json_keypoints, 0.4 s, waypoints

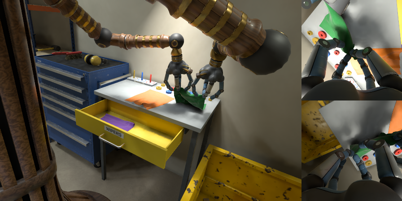R 744 -224 986, 11 16 -98, 80 58 18, 0, tips 0 -2 177, 43 0 179, 0 18 176, -42 0 179. L 727 -59 976, 25 -5 -97, -84 -50 -19, 0, tips 0 4 174, 42 0 179, 0 -15 173, -43 0 179. Base. Camera -140 -637 1342, 67 62 -41, 70 -71 8
{"right": {"points": [730.4, -242.4, 1103.3, 735.9, -229.5, 983.7, 751.8, -218.0, 987.3], "thumb": [0.0, -1.8, 177.5], "index": [42.5, 0.2, 179.3], "middle": [-0.2, 17.7, 175.6], "ring": [-42.2, -0.1, 178.6]}, "left": {"points": [697.0, -53.1, 1091.8, 718.5, -64.0, 973.8, 735.4, -54.0, 977.7], "thumb": [0.0, 4.0, 173.9], "index": [42.4, -0.1, 178.7], "middle": [0.1, -14.8, 173.3], "ring": [-42.5, -0.3, 179.4]}, "base": [0.0, 0.0, 0.000]}

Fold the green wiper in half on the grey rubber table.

{"right": {"points": [699.2, -249.2, 1077.4, 708.6, -234.8, 958.2, 724.4, -223.3, 962.5], "thumb": [0.0, 6.6, 172.1], "index": [42.6, 0.3, 179.3], "middle": [-0.2, 8.2, 170.4], "ring": [-43.0, -0.1, 179.4]}, "left": {"points": [677.3, -57.1, 1070.1, 694.0, -69.4, 951.5, 711.0, -59.3, 954.6], "thumb": [0.0, -10.4, 162.6], "index": [43.3, -0.1, 179.4], "middle": [0.2, 6.4, 158.3], "ring": [-42.7, -0.3, 179.3]}, "base": [-0.1, 0.0, 0.000]}
